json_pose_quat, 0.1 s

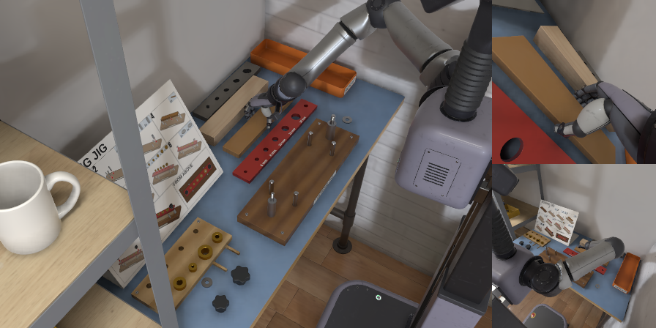R 563 -169 15, 0 0 -100, 100 -8 0, 51, tips 13 6 105, 17 70 105, 3 71 105, -10 71 102. Base. Camera 54 883 1113, 31 -60 -74, -88 -47 0
{"arm": {"position": [0.563, -0.169, 0.015], "rotation": [0.000, 0.735, 0.678, -0.002], "gripper": 0.051, "thumb": [0.013, 0.006, 0.105], "index": [0.017, 0.070, 0.105], "middle": [0.003, 0.071, 0.105], "ring": [-0.010, 0.071, 0.102]}, "base": [0.000, 0.000, 0.000]}

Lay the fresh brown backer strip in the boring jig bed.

{"arm": {"position": [0.562, -0.168, 0.035], "rotation": [0.000, 0.738, 0.675, -0.002], "gripper": 0.037, "thumb": [0.014, 0.033, 0.101], "index": [0.017, 0.055, 0.103], "middle": [0.003, 0.062, 0.104], "ring": [-0.010, 0.068, 0.102]}}
